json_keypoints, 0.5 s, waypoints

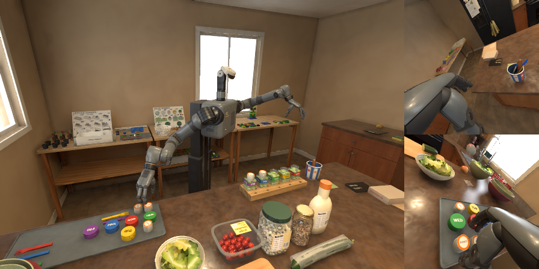R -21 -679 85, 2 0 -100, 18 -98 0, 62, tips 17 7 124, 27 86 125, 6 86 124, -13 40 67. L 513 382 359, 1 -1 -100, -100 0 -1, 96, tips 17 13 122, 29 -106 123, 6 -107 125, -18 -107 121. Base. Camera 626 -1273 701, -47 82 -32, 87 50 1
{"right": {"points": [-23.2, -679.5, 204.7, -28.8, -638.6, 84.8, -13.8, -719.4, 84.7], "thumb": [16.9, 7.2, 123.5], "index": [27.1, 85.8, 124.5], "middle": [5.6, 86.0, 124.4], "ring": [-13.1, 40.2, 66.8]}, "left": {"points": [512.0, 383.0, 478.8, 454.7, 382.2, 358.4, 570.7, 381.9, 359.1], "thumb": [16.9, 12.7, 122.0], "index": [29.1, -106.0, 123.5], "middle": [5.6, -106.9, 124.6], "ring": [-18.0, -107.0, 121.0]}, "base": [0.0, 0.0, 0.000]}

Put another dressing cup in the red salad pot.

{"right": {"points": [-22.4, -684.6, 197.5, -27.2, -647.2, 77.7, -13.6, -719.9, 77.3], "thumb": [16.9, 12.2, 123.5], "index": [26.1, 80.8, 124.5], "middle": [5.6, 81.0, 124.4], "ring": [-13.2, 40.5, 66.0]}, "left": {"points": [512.5, 383.1, 478.5, 455.2, 382.3, 358.2, 571.2, 382.0, 358.8]}}
